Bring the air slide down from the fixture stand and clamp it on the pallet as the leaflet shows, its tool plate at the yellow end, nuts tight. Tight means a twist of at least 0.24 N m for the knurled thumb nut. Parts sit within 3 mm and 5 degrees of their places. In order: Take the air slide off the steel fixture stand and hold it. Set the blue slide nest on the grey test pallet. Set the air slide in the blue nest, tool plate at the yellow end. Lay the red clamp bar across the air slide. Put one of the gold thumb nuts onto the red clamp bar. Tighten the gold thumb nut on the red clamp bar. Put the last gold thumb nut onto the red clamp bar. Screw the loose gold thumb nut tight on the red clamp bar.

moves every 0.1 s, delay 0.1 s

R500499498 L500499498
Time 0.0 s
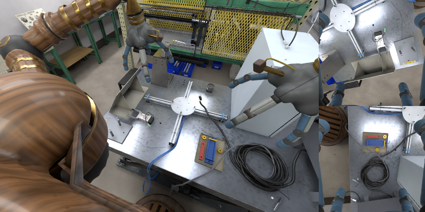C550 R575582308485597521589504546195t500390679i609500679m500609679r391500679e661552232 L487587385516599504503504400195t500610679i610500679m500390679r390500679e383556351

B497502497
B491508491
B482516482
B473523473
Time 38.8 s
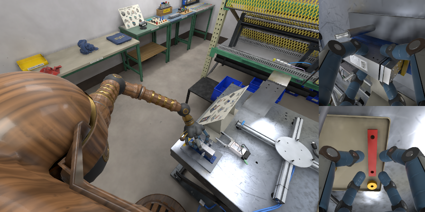C550 R705713234500600500494500600048t500466679i534500679m500533679r466500679e648608153 L568710339545577456411544485043t500535676i529507678m495473677r474493676e442608371

Lt498479489
Lt498479489
R499503500 L499500499t499488495i479489490m509518491r517510491
R498512500 Lt500499500i498499500m501502500r502501500
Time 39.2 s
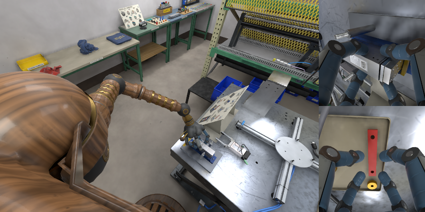C550 R706713234500600500494500600048t500466679i534500679m500533679r466500679e648609153 L568710339545578456411544486043t500536677i529507678m495473677r474493676e442608371

R498518501 L499499499t500501500i501500500m500499500r499500500
R498517501 L499499499501500500500t500502500i502499500m501498500r499501500
R499514500 L499494499t500502499i502499499m502498499r499501499
R499509499500500500500 L499482500t500502500i503498500m502497500r498501500
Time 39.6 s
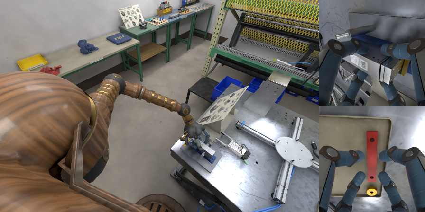C550 R705720234500600500494500600048t500466679i534500679m500533679r466500679e647613155 L568710339545578457411544486047t500538677i531508678m493471677r472492677e442607371

R500506498 L494470503501500499500t500509500i513496500m504487500r487504500e492481506
R501503497 L485464508503498498500t500512501i515494501m505483501r482506501e481473506
R500501498 L479468510505496497500t500511501i511495501m504486501r486506501e474468505
R499500499 L480477510508493496500t500503501i505496501m503493501r492504501e475470503
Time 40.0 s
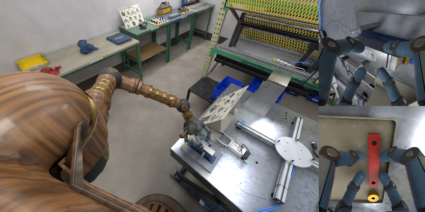C550 R706723233500600500494500600048t500466679i534500679m500534679r466500679e646614156 L564697341548579461412546485070t500549678i543503678m498459678r459497677e434595374

R499501499 L483485508510492496500t500498501r498502501e480473502
R500502500t500502500i497500500m500497500r503500500 L484488506511492495500t500495501
Rt500507500i499500500m500499500r508500500 L484488505511492495500i500499500e470504490
R499500499t500511500r513500500 L484489505511491496500e460526481
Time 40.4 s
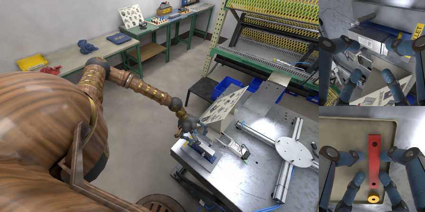C550 R706725233500600500494500600046t500467679i533500679m500533679r467500679e647615157 L557691345556580479417554483073t500547679i546501679m500455678r454500679e423589372

R499499499t500512500r512500500 L484490507511491496500t500499500e458541473
Rt500499499i495500498m500495498r502500498 L482489508513490496500e459547466
R499499500t500499497i490499496m500490496r503500495 L478488510516488497500e460549460
Rt500499497i488499495m500488495r504500495 L476487512519486497500e465547457
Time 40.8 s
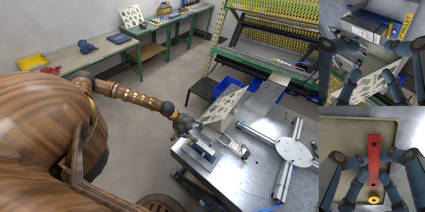C550 R707725233500600500494500600037t500475678i532501679m500532679r477500679e647615156 L550686349562578502423562482072t500546679i546500679m500455678r455500679e404607358

L475486513521485498500e471546456
Rt500505498i492499497m499491497r507502497 L474486514522484499500e480544457
Rt500506498i492498497m497492497r509502496 L473487514522484500500
Rt500507497i491498497m497492497r510502495 L474488513521485501500
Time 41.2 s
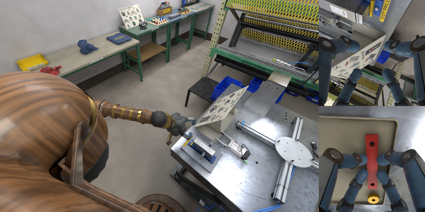C550 R707725233500600500494500600030t500475676i525501676m502525676r478498676e647615157 L540679357560570539429569486072t500546679i546500679m500455678r455500679e393624340

Rt500503499i496497499m496496499r504502498 L476489512518486502500
Rt500499501i500497501m496500501r501503500 L479491511514488503500
Ri499498499m498499499r500502500 L482493510509493503500
Rt500498501m498498499 L486495508505496502500
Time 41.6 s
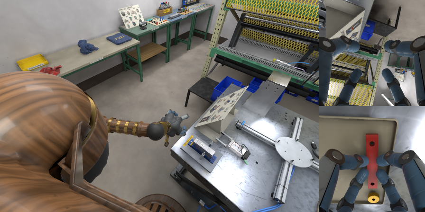C550 R707724234500600500494500600027t500478676i524502677m502524677r479498676e647615157 L530674364549559564430570490072t500546679i546500679m500455678r455500679e391631332

L491498504
hold
hold
hold
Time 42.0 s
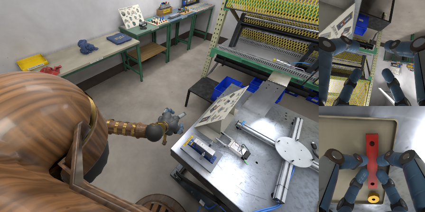C550 R707724234500600500494500600028t500476676i524501676m502524676r479498676e647615157 L527673366547558567429570490072t500546679i546500679m500455678r455500679e390631331

hold
hold
Ri499498500m498499500 L499501500
hold
hold
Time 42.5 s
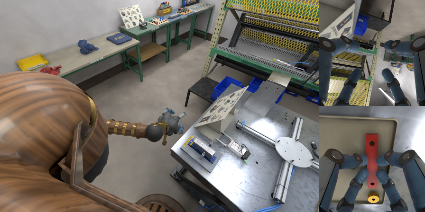C550 R707724234500600500494500600028t500476676i524501676m502524676r479498676e647615157 L527673366547558567429570490072t500546679i546500679m500455678r455500679e390631331

R499487499
R498472500e505484493
R491457505t500501500i497500499m499497499r502502499 L499499499
R481450512t500502500i496500499m500496499r503501499
